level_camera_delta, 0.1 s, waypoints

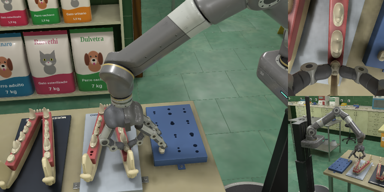R -68 724 731, 2 100 1, 97 -2 26, 11, tips 0 -20 158, 30 110 168, 0 15 160, -30 110 168. Base. Camera 1754, -1 59 81, 100 2 0

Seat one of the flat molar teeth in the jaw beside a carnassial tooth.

R500506500500500500489t500502499i500500500m500496499r500500500 B500500500
